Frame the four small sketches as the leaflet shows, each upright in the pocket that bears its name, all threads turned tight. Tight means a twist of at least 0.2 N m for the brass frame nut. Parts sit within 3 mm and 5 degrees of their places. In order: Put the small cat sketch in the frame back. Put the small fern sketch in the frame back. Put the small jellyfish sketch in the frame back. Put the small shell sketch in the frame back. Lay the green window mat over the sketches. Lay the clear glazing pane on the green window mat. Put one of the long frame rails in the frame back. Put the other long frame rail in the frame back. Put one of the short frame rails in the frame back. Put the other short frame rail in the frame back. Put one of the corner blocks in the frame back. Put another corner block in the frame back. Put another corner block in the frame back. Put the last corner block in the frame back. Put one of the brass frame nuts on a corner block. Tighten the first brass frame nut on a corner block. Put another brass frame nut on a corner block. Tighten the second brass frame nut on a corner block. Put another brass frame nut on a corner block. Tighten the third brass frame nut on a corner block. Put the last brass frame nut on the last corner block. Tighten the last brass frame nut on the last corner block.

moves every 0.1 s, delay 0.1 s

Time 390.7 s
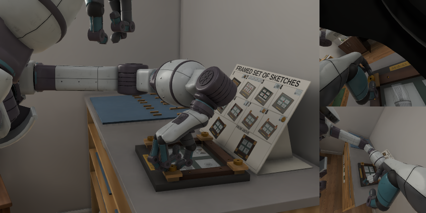C514 R476512419500600500537500593016t524532633i526584635m508555593e433545334 L507597460498600496595503532009t524463633i527425635m509445579e475550557

L499500500503537499500t501494498i501507496e501466458
L499500501502523499500t500497499i500503499
L499500501502509499500t499500500i500499500
hold
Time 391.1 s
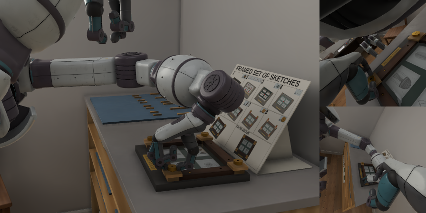C514 R476512419500600500537500593016t524532633i526584635m508555593e432545334 L507597460497600498600503496010t525465634i526425636m509445579e475542546

L500500500t499501499i500499500
Li500499500
Lt500502500i500498500
Lt499506500i499493500m500501503
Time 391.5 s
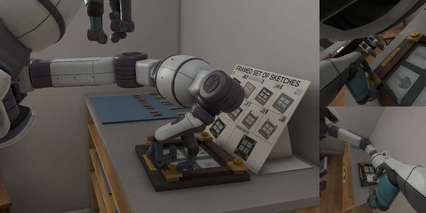C514 R476512419500600500537500593016t524532633i526584635m508555593e432545334 L507597460497600499600503496013t524466633i527423636m509445579e475542546

Lt500506501m500501507
Lt500503500m500502509
Lt501499500m500500508
L501499500500490500500t500497500m500500506e500497508
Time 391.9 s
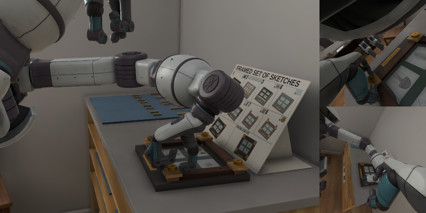C514 R476512419500600500537500593016t524532633i526584635m508555593e432545334 L507597460498600499600502496020t524471633i526416636m509447588e475542546

L502498499500476500500t500497500m500499504
L502497500500463500500e499501536
L502497501499453500500e496499552
L503497502499448499500m500500501
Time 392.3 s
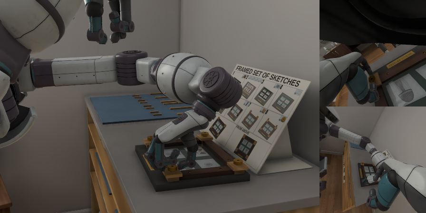C514 R476512419500600500537500593016t524532633i526584635m508555593e432545334 L507596460498600500590502544017t524468633i526416636m509446592e475541559

L502498502499447500500e489491561
L501499502498447500500e486482558
L501499502498448499500e482469553
L500499502497452499500e481459541
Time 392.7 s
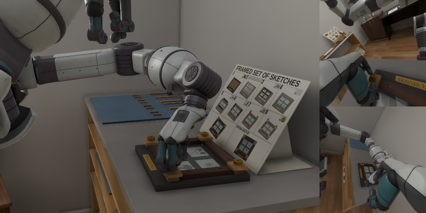C514 R476512419500600500537500593016t524532633i526584635m508555593e432545334 L508595460499600500532500595017t524468633i526416636m509446593e469532582

L499499502497457499500
L499500502498462499500e481441509
L500500501498469500500e481438496
L500500501498474499500
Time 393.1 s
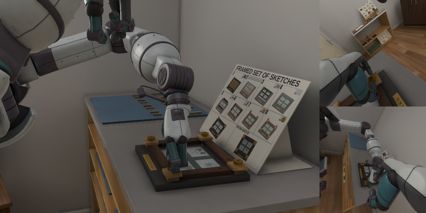C514 R476512419500600500537500593016t524532633i526584635m508555593e432545334 L508595461499600498477501597017t524468633i526416636m509446593e461508586

L500500501499477499500e481443478
L499499501500477499500e481447473
L499500501500478499500e481452468
L499499501500479499500e481456466
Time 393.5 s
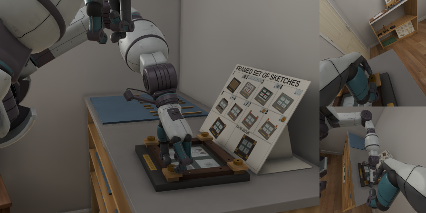C514 R476512419500600500537500593016t524532633i526584635m508555593e432545334 L508595461500600498445502584017t524468633i526416636m509446593e454486575

L499500501500480500500e486470473
L499500501500480500500e494487487
L499501501500480500500e503504500
L500500501500475499500e511518509
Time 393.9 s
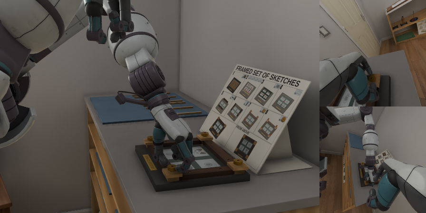C514 R476512419500600500537500593016t524532633i526584635m508555593e432545334 L507596461500600498423501564017t524468633i526416636m509446593e451479569

L500500501501467499500e519532510
L499500500501461499500e525543504
L499500499501458499500e528549495
L498500499501457500500e528551485
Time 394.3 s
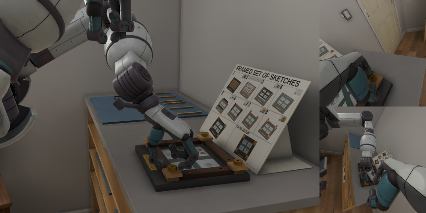C514 R476512420500600500537500593016t524532633i526584635m508555593e432545334 L507596462501600498401501514017t524468633i526416636m509446593e461496572

L497501499501456500500e529559477
L497502499502454500500e526557468
L497504499502455500500t500497500i500503500e519543460
L497504498502461501500t500494500i501506500e514537461
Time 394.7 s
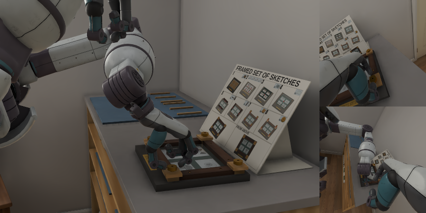C514 R476512420500600500537500593016t524532633i526584635m508555593e433545334 L507596462501600498413500450016t524468633i526417636m509446593e471519561

L498504498502471501500t500491500
L498504499502485500500t500491500i501506500
L499503500502496500500t500504500i500503500
Lt500502498i500504498m500500499
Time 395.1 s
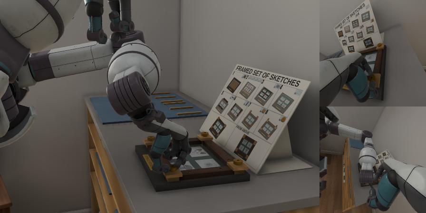C514 R476512419500600500537500593016t524532633i526584635m508555593e432544334 L506597462501600500430501429009t524462634i526422636m509446593e473525554

Lt501499497i501506496m500500496
Lt501493497i501507496
Lm500500496
L499500500500505500500t501493498i501508498m500500496
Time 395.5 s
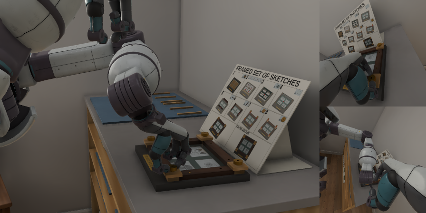C514 R476512419500600500537500593016t524532633i526584635m508555593e432545334 L507597462501600500430501429008t524463632i526424634m509446589e473525554

L500500500500517500500m500500496
L500500500500531500500m500500496
L500500500500543501500m500500496e496510546
Re502500501 L500500500500550501500m500500496
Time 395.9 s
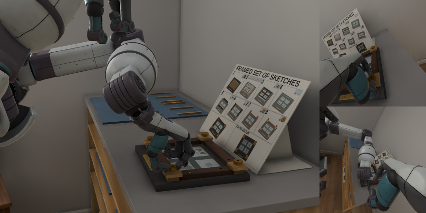C514 R476512419500600500537500593016t524532633i526584635m508555593e431544334 L507597462501600501407501463008t524462632i526423635m509445583e472526565

L501501499499553500500
L500501499498552500500m500499497
L500500499498549500500
L500501499498545501500e489514537
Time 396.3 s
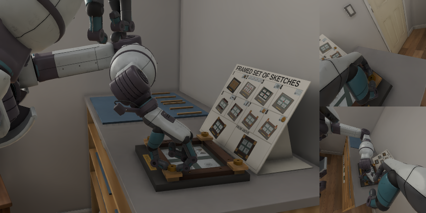C514 R476512420500600500537500593016t524532633i526584635m508555593e432545334 L508597462501600500407501537008t524462632i526423636m509445579e468532586

L499501499498540501500e489493526
Re503501501 L499500499498535500500e489473514
Re503501501 L499500499498532500500e491471507
L499500499499531501500
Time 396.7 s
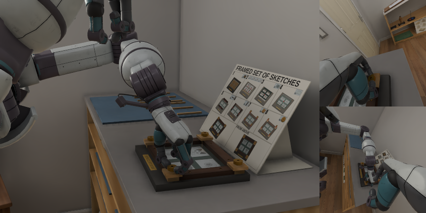C514 R476512419500600500537500593016t524532633i526584635m508555593e433545334 L508597461502600499440502580008t524462632i526423636m509444579e464523592

Re500500500 L499500499499530501500e501513504
L500500500499530501500e504526503
L500500499499531501500
L499501499500533501500e509543492
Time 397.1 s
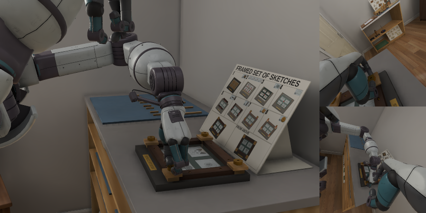C514 R476512419500600500537500593016t524532633i526584635m508555593e433545334 L508597461501600498480502598008t524462632i526423636m509444579e465533593

L499500499500535501500
L499500498500537501500e511535476
L499500499500542501500
L499500498501548501500e514520452
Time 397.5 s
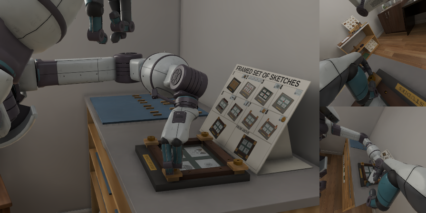C514 R476512419500600500537500593016t524532633i526584635m508555593e433545335 L508597460500600497536503593009t524462632i526423636m509444579e470549583

L498501498501551500500
L498500499501552500500e511492442
L498500499502553500500e509479438
L498500499502551499500e506473441
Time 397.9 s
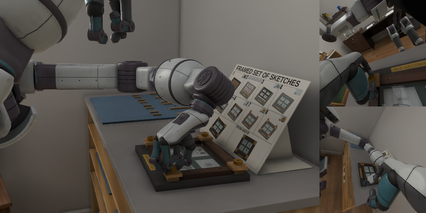C514 R476512419500600500537500593016t524532633i526584635m508555593e433545334 L507597460498600497591503541009t524463632i526424636m509444579e475549559

Re497499499 L498500500502544499500e502474452
L499500500502534499500t500495499i501506497
L499500500502519499500t500498500i500502499
Lt499500500i500499500e500493491
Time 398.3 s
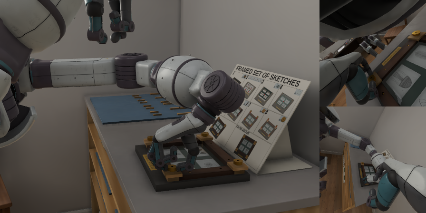C514 R476512419500600500537500593016t524532633i526584635m508555593e432545334 L507597459497600498600503492009t524464633i526424636m509444579e475543545

L500500500t500500499
Lt500501499i500499500
L500500500
Lt500503500i500497500
